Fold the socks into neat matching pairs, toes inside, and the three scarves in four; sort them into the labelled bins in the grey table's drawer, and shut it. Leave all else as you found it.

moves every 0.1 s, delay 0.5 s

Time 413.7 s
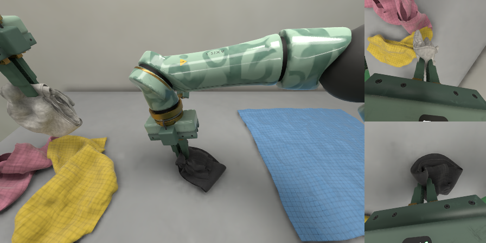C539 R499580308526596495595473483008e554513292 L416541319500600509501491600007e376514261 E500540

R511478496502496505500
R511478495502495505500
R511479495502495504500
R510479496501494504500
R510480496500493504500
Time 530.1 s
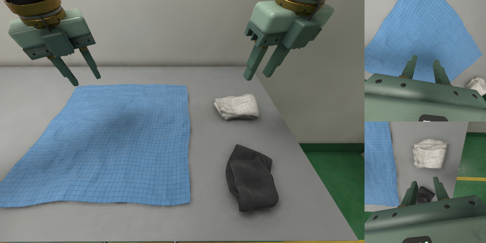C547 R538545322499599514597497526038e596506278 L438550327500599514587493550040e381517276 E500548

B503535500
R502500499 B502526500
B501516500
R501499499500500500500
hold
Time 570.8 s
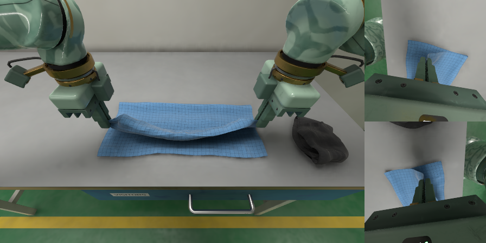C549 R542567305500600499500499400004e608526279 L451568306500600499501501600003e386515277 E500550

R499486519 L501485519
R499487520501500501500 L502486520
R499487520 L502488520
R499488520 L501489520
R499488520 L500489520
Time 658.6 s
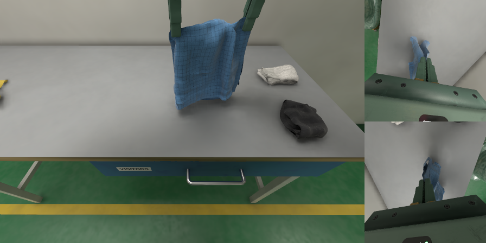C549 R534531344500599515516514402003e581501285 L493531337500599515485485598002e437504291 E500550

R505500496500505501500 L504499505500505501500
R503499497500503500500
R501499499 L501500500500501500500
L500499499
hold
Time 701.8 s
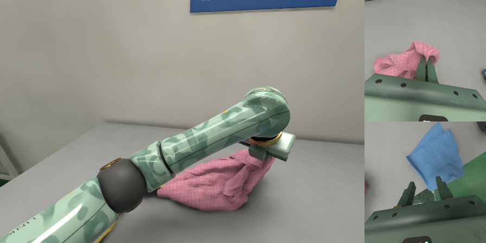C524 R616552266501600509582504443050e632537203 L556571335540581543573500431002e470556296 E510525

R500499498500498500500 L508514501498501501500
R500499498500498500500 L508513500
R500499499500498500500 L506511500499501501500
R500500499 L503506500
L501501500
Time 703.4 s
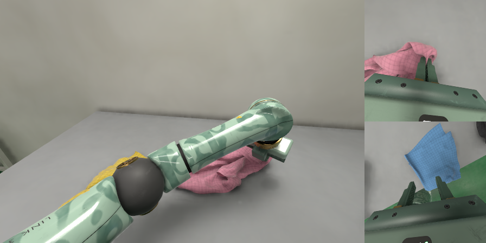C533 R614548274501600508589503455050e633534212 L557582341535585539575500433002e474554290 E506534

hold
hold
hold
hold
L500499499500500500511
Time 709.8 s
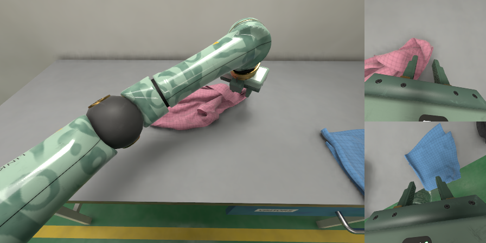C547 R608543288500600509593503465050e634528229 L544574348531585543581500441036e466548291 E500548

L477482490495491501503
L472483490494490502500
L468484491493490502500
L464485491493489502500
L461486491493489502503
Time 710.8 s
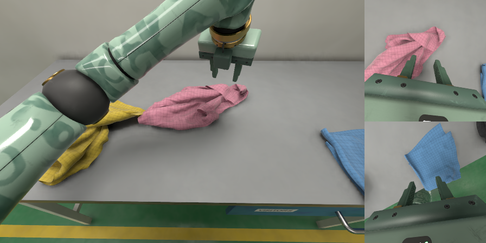C547 R608543288500600508593503465050e634528228 L521553337519591537593496463046e448537297 E500548

L466490492494487500500
L468490493494487499500
L470490493495487497500
L472491493496487496500
L472491493497487496500
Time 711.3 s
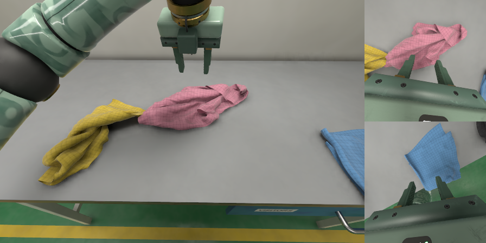C547 R608542288500600509593503465050e634528229 L499546333510595528598495483049e431525297 E500548

L473491494497487497500
L474491494496487497500
L475492494496487496500
L475493494497488496500
L476493494497488497500e481499491
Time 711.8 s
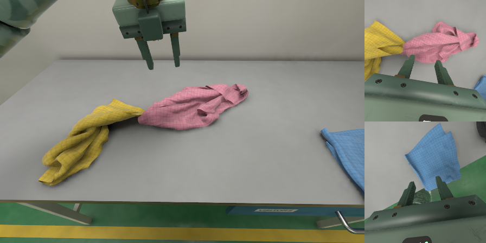C547 R608543288500600509593503465050e634528229 L483541329509597522599489509049e415518293 E500548

L478493494497488497500e482497490
L479494495497489497500
L479494496497489497500
L481495496497489497500
L482495496497490497500
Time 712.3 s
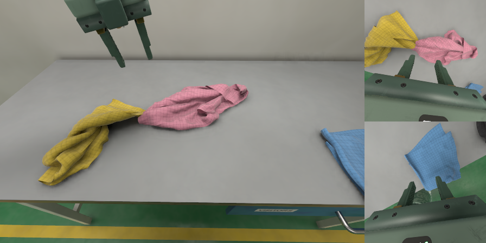C547 R608542288500600509593503465050e634528229 L468537326511598519593483533049e403515287 E500548

L483496496497490497500
L484497497498490497500
L485497497498491497500
L487497497498492498500
L488498497498492498500
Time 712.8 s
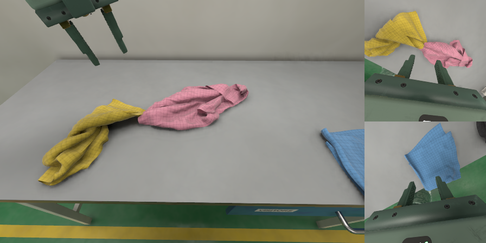C547 R608542288500600509593503465050e634528229 L457534323513598516582480554049e394513281 E500548

L489499497498493498500
L490499498498494498500
L492498499499495499500
L496499499
L499500499500499500500
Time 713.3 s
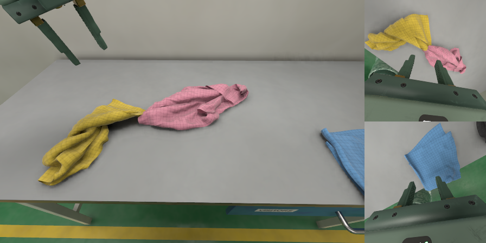C547 R608542288500600509593503465050e634528229 L449532322516598515570478568049e388512276 E500548

hold
hold
R492500503 L500499499
R485500507
R481501509
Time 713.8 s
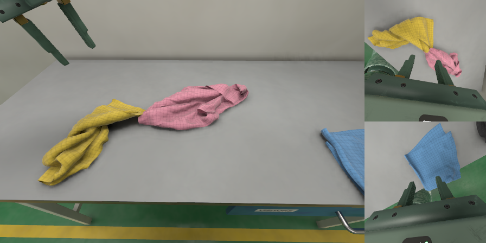C547 R608542288500600509593503465050e634528229 L445532321517598514563478574049e385512274 E500548

R479502510
R477502512
R475502513
R474503514
R473504516e492495525
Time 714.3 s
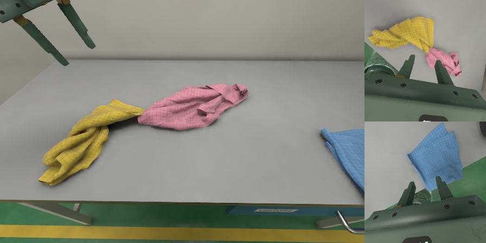C547 R604543291500600508594503465050e633526232 L445532321517598514563478574049e385512274 E500548

R472505517499500501500
R472505518
R472505519
R472505520
R472506521500500500500
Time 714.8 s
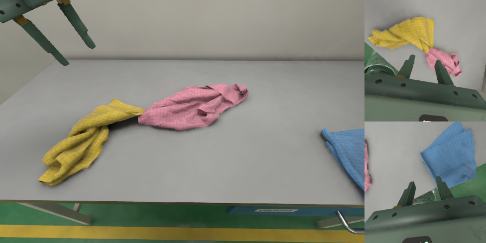C547 R591545298501600508594502465050e630521243 L445532321517598514563478574049e385512274 E500548

R472507522
R473507522499502500500
R474507522499504501500
R475508523499504501500
R476509524499503500500
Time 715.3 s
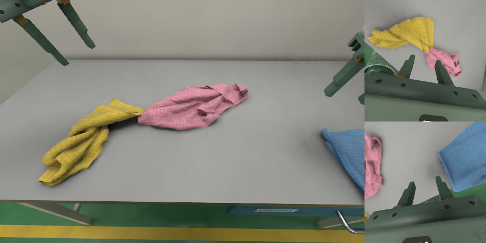C547 R575548309500600507594502465050e622519258 L445532321517598514563478574049e385512274 E500548

R476509524499503500500
R477509523499504501500
R479509523499504501500
R481509523500504500500
R482509522500503500500
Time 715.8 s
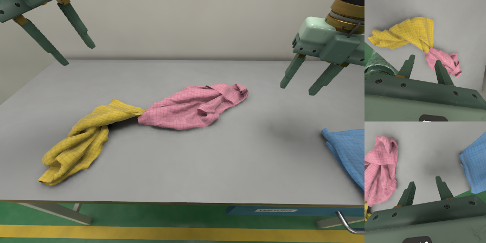C547 R560553322500600504592501460050e610519274 L445532321517598514563478574049e385512274 E500548

R484509521499503500500
R486509520499503500500
R487508518500503500500
R489507516500502500500
R491505513500502500500
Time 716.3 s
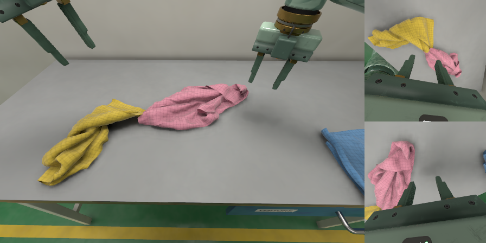C547 R548558335500600502589501454050e597520285 L445532321517598514563478574049e385512274 E500548

R494503508
hold
hold
hold
hold
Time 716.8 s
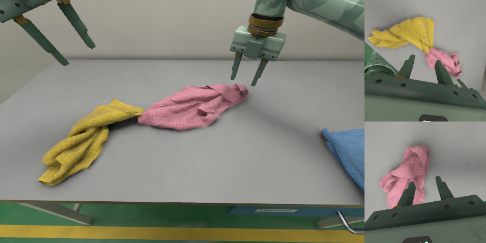C547 R540563345501600500586499449050e586522291 L445532321517598514563478574049e385512274 E500548

R500499500500497500500
R500499500500494501500
R500499500500493501500
R500500501500492500500
R500500501500491500500
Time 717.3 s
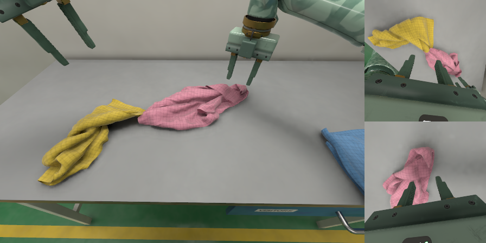C547 R539563347501600500586500449050e585522291 L445532321517598514563478574049e385512274 E500548

R500500501501490500500
R500501501501489500500
R500501500500489500500
R500501501500489500500
R500501501501488500497
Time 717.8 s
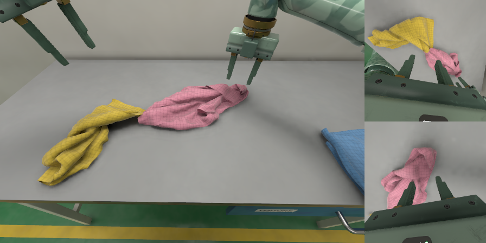C547 R539564347500600500592500460050e584522291 L445532321517598514563478574049e385512274 E500548

R500501501501487500500
R500502501500487500500
R499502501500487500500
R499502501500487500500
R500503501501486500500
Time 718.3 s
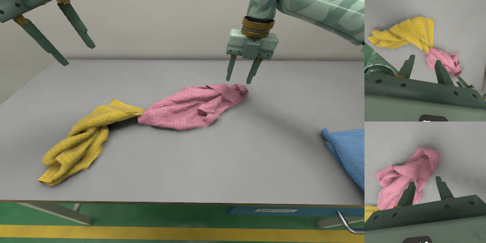C547 R539565348500600500598500480050e584521291 L445532321517598514563478574049e385512274 E500548

R500503501501486500500
R500503501500487500500
R500503501500486500497
R500503501501486501500
R500503500501486501500
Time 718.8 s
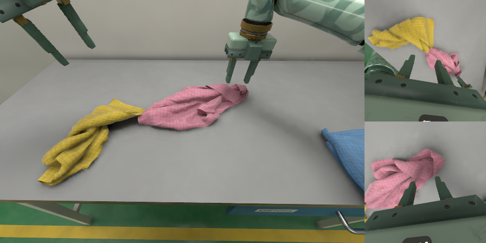C547 R539566349500600500600500506047e583521292 L445532321517598514563478574049e385512274 E500548

R500504500500486500500
R499504501500487500500
R499504501501487500500
R500504500501487500500
R500504500500488500500
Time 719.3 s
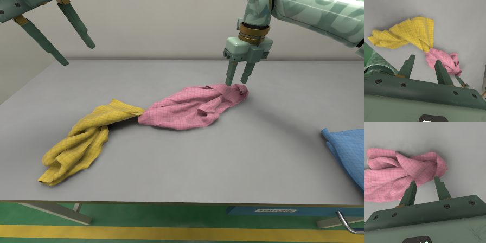C547 R539568350500600500595500532044e583522292 L445532321517598514563478574049e385512274 E500548

R500504500500488500500
R500506500500488500500
R500506500501489500500
R500506500501490500500
R500507500500491500500
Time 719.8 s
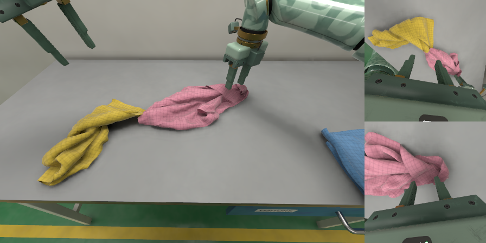C547 R539571351500600500583500556044e582522292 L445532321517598514563478574049e385512274 E500548

R500510500500494500500
R500512499
R500513499
R500512499
R500507499
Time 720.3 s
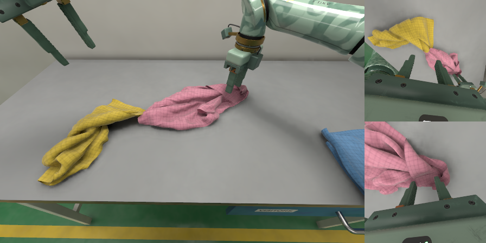C547 R539575351500600500569500572044e582524292 L445532321517598514563478574049e385512274 E500548

hold
hold
hold
R500501500
R500502500
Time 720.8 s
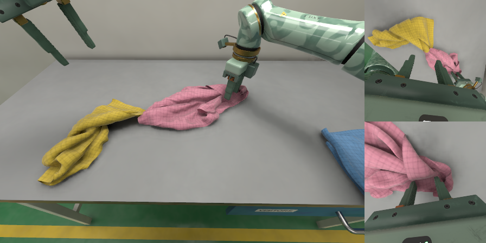C547 R539581351500600500567500575044e583527293 L445532321517598514563478574049e385512274 E500548

R500502499
R500502499
R500502499
R500502499
R500502499
R500502500
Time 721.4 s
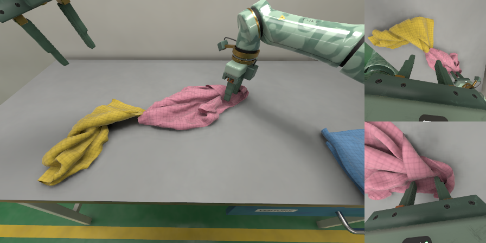C547 R539582351500600500567500575044e583528293 L445532321517598514563478574049e385512274 E500548

hold
R500502499
hold
hold
hold
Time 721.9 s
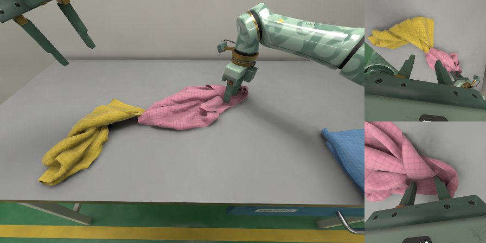C547 R539584351500600500567500575044e583529293 L445532321517598514563478574049e385512274 E500548

R500502500500500500494
hold
R500502499
hold
R500502499499500500496
